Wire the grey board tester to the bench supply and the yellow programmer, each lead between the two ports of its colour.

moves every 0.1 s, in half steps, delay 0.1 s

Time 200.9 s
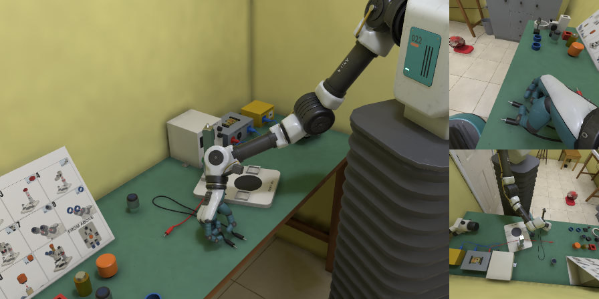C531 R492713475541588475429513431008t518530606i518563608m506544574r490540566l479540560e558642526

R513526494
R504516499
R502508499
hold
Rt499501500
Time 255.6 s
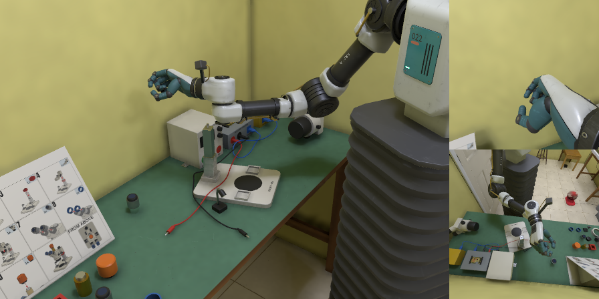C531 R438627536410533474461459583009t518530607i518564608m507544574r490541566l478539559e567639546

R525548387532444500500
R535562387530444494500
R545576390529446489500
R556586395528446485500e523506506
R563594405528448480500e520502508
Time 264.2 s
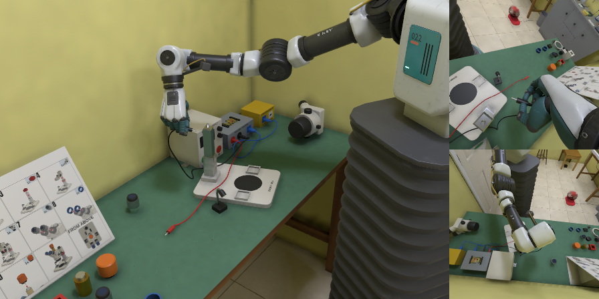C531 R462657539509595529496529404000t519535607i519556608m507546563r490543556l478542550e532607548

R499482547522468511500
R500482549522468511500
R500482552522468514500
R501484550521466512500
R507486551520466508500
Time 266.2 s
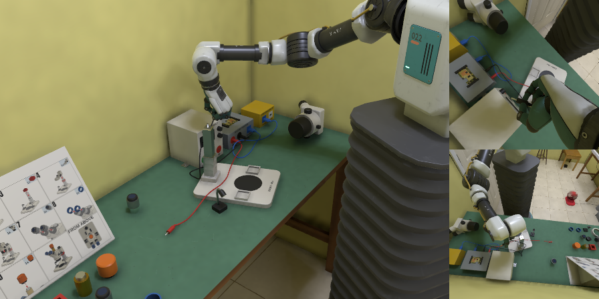C531 R483667577460584536584549478000t519535607i519556608m507546563r490543556l478542550e555609572

R523552494502460496500t500514492i503486490
R517554493500460497500
R513556494502460499500
R510554498503462500500
R506534498501476502500
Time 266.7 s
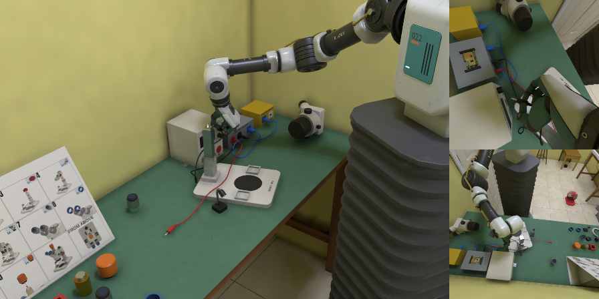C531 R487682576451585521587547512001t518535607i519556608m507546563r490543556l478542550e562614574

R503512498
R500498497500498500500
hold
hold
hold
hold
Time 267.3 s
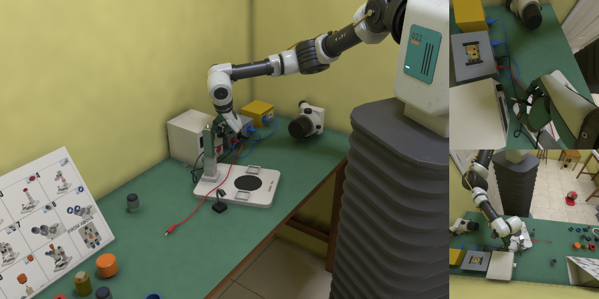C531 R487685576450585519587547517001t518535607i519556608m507546563r490543556l478542550e563615574

hold
hold
R501520502502484503500
R502546503503468505500
R503560505506462505500
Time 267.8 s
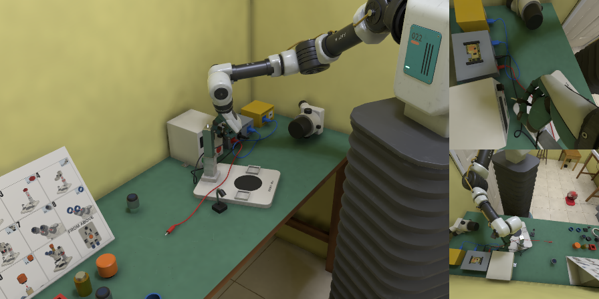C531 R487687576448584516585548523000t518535607i519556608m507546563r490543556l478542550e565616573

R500560507507462507500t501515492i503485490
R500558510507460507500t502518489i504482487
R499556508507460507500t502521487i504480485
R499556508507462507500t502523484i505478482
R496552508507464507500t503526482i506476480
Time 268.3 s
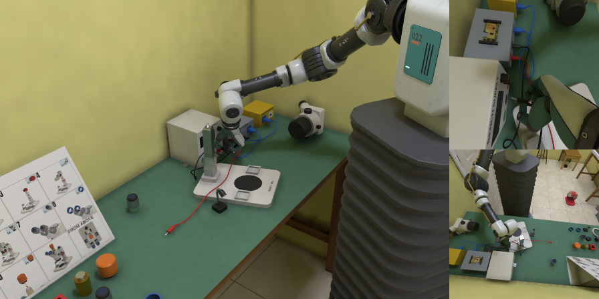C531 R486703578440580501569550552000t518535606i519555608m507546563r490543556l478542550e570622571

R497540507506474505500t503528479i506474477
R500524503505484504500
Rt503527480i506475480
R500500497t503523484i505477483m500500499r500501499
R500496497500500500500t502520487i504480486m500501497r500501498l499501499
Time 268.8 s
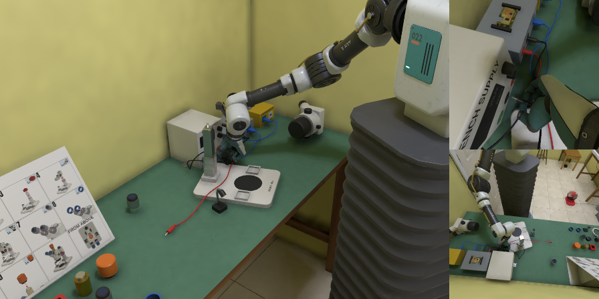C531 R486711579438578494557550565000t518536606i519556608m507546563r490543556l478542550e571624569

Rt501516491i503484490m500500498
Rt501515492i503485491
Rt501515491m500499501r500500501l501499501
hold
hold
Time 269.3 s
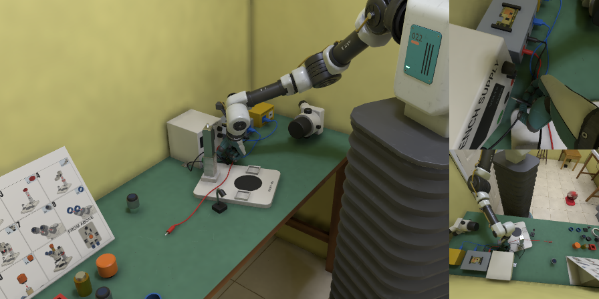C531 R486711579438578494557550565000t518536607i519556609m507545561r490544554l477543550e571624569

hold
hold
hold
hold
hold
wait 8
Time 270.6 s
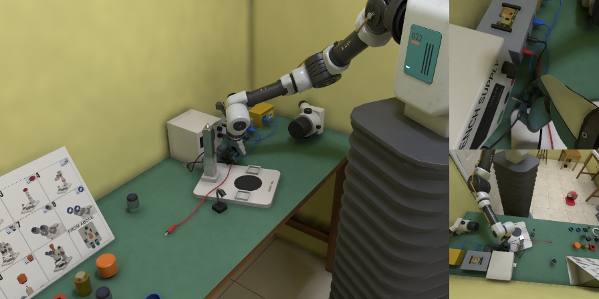C531 R486711579438578494557550565000t518536607i518556609m507545561r490544555l478542550e571624569

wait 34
R497498500501496502500
R494498502501494502500
R494498502501492502500
R494496502500494500500
R497496502500496500500
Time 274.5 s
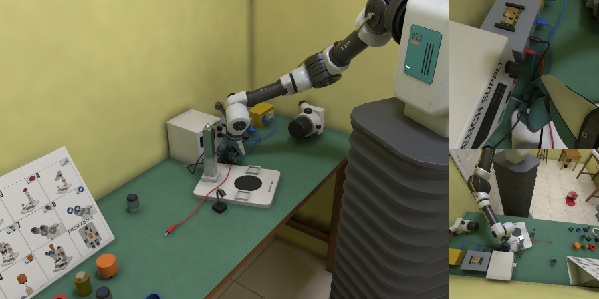C531 R485711579438578492555550567000t518536607i518556609m507545561r490544555l478542550e571624569

hold
hold
hold
hold
R500498497
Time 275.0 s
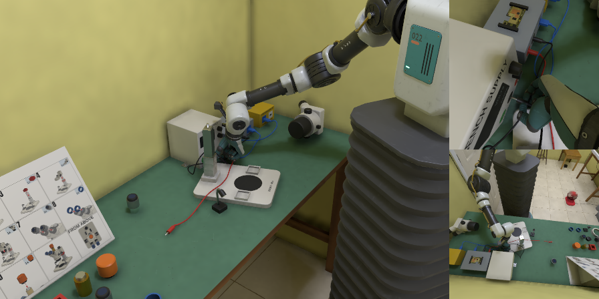C531 R484711579438578491553550568000t518536607i518556609m507545561r490544555l478542550e570624569

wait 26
R500496500
R497496502
R495496503
R494496502
R494496502
R495496503
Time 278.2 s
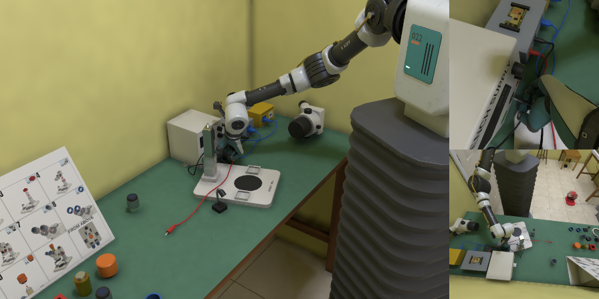C531 R483711580438578491554551568000t518536607i518556609m507545561r490544555l478542550e569624569

Rt502517490i504483489m500500501
Rt502519488i504481487
Rt503522485i505478484
Rt504525483i506476482
Rt504528479i506474478
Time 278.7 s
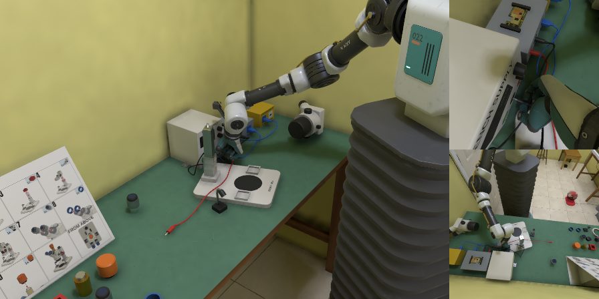C531 R483711580438578491554551568000t518536607i519556609m507545562r490544555l478542550e569624568

R493496505502502499500t504529477i507473476
R490496507500504497500
R487494509498508497500
R487492509497510495500
R487492509497510495500
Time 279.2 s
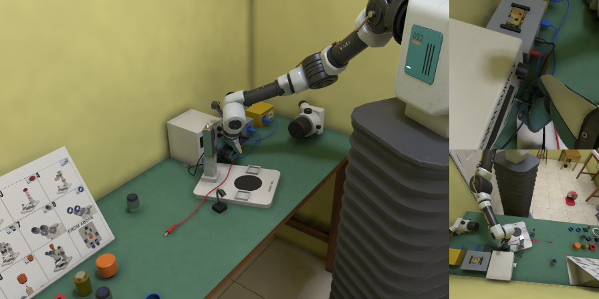C531 R482711581439579492556550566000t516537607i518556609m507545562r490544555l478542550e567625567

R485494510497510495500
R484494512498508497500
R485494510498508497500
R485494510t510527479
R484494512
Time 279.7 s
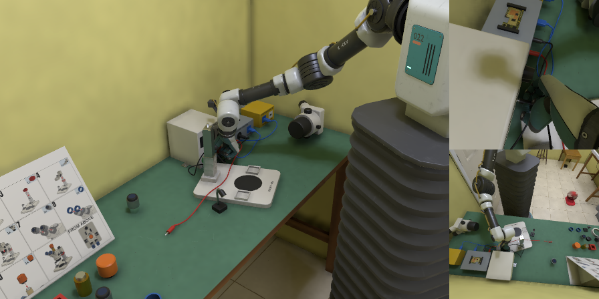C531 R481711582442581495564550559000t512538606i518557609m507545562r490544555l478542550e563624565

hold
R485494510501500502500
hold
R485494510
R484494512
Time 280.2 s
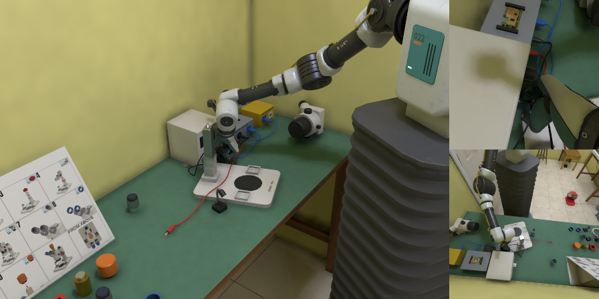C531 R481711582442581495564550558000t512538605i518557609m507545562r490544555l478542550e562624565

hold
hold
hold
R482492510500504500500
R481490511498508497500
R478488513497512495500
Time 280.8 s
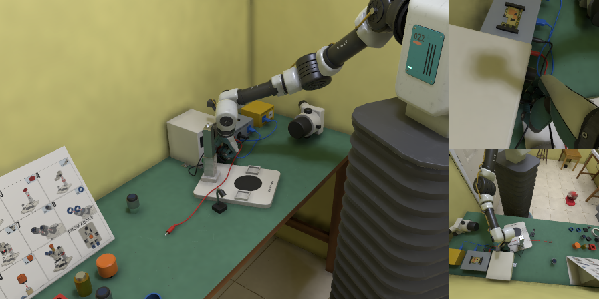C531 R480711582442582495565550557000t511538605i518557608m507545562r490544555l478542550e561624564

R479488515497512495500
R479488512498510497500
hold
R485490510t512526480
R484490512
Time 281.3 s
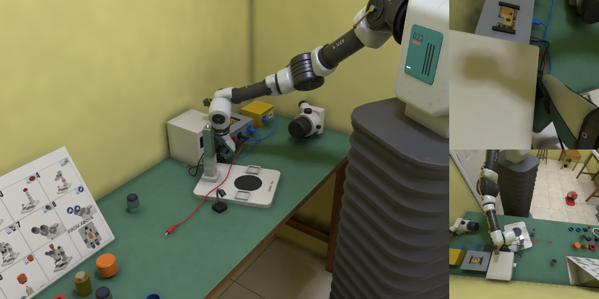C531 R479711583446584498573548549000t510539605i519556608m507545562r490544555l478542550e557623562

hold
R484490512
R484490512
hold
R484490512
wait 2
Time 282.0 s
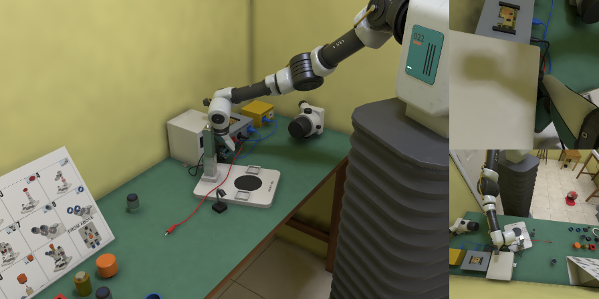C531 R479711584446584498573548549000t509539604i519557608m507545562r490544555l478542550e556623561

R497496502502492503500
R495494503506486508500
R497496502507482510500
R502496499509480509500
R503498498507484507500
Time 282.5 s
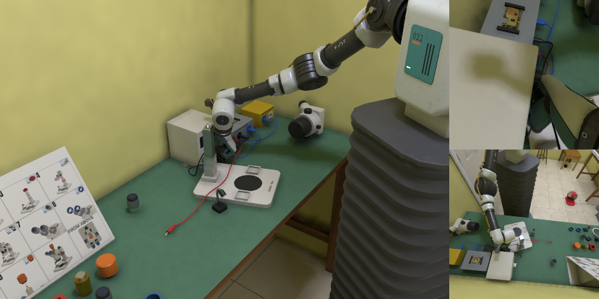C531 R479711583442582496566550556000t510539605i519557608m507545562r490544555l478542550e560624563

R503498498503488505500
hold
hold
R502498499
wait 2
Rt505515491i503484490
Rt499500500i500499500
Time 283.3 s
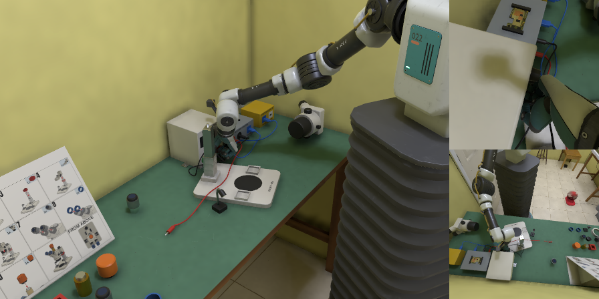C531 R479711583441580493561550561000t512538605i519556608m507545562r490544555l478542550e563624565

Rt500498500i500502500
Rt500497500i499504500
Rt501497500i500504500
hold
Rt500499500i500501500
